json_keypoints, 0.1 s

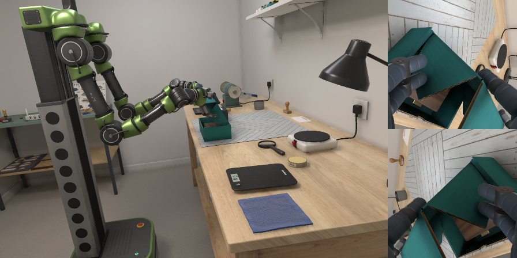R 673 -106 1032, 67 34 -66, -47 -49 -73, 60, tips 0 -39 145, 12 37 147, -12 38 146. L 680 98 1032, 65 -37 -66, 45 -52 73, 59, tips 0 39 145, 12 -37 147, -12 -38 147. Base. Camera 442 -1438 1323, 8 96 -28, 99 -11 -10
{"right": {"points": [592.9, -146.7, 1111.7, 692.2, -86.8, 1061.5, 654.6, -126.0, 1003.3], "thumb": [0.0, -39.2, 145.4], "index": [11.5, 37.3, 146.7], "middle": [-11.5, 37.9, 146.5]}, "left": {"points": [601.7, 142.3, 1111.8, 697.5, 77.2, 1061.3, 662.2, 118.5, 1003.4], "thumb": [0.0, 39.1, 145.3], "index": [11.5, -37.1, 146.6], "middle": [-11.5, -37.7, 146.7]}, "base": [0.0, 0.0, 0.000]}

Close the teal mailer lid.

{"right": {"points": [561.7, -146.0, 1078.6, 668.7, -86.6, 1047.8, 643.5, -125.5, 984.7], "thumb": [0.0, -38.2, 145.4], "index": [11.5, 37.6, 146.7], "middle": [-11.5, 36.5, 146.4]}, "left": {"points": [570.5, 143.0, 1078.8, 674.3, 77.8, 1048.0, 650.9, 118.6, 984.4], "thumb": [0.0, 38.9, 145.2], "index": [11.5, -37.4, 146.7], "middle": [-11.5, -36.8, 146.7]}, "base": [0.0, 0.1, 0.000]}
